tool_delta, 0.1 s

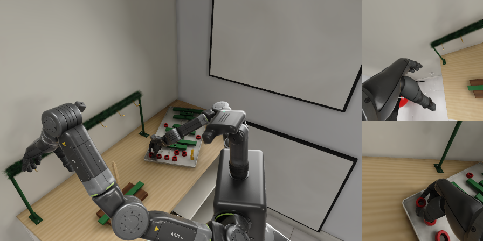R -187 1010 1090, -38 91 -19, -43 0 90, 15, tips 15 26 124, 15 70 125, 7 43 74, -10 41 66, -22 38 59. L -396 552 550, 0 100 0, 98 0 -21, 96, tips 15 12 123, 21 -106 124, 4 -106 125, -13 -107 122, -28 -104 102. Base. Camera 1031, -1 58 82, 100 2 0

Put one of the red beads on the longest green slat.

R500500500500500500495t500502500i500496500m500500500r500500500l500500500 L500500500 B500500500
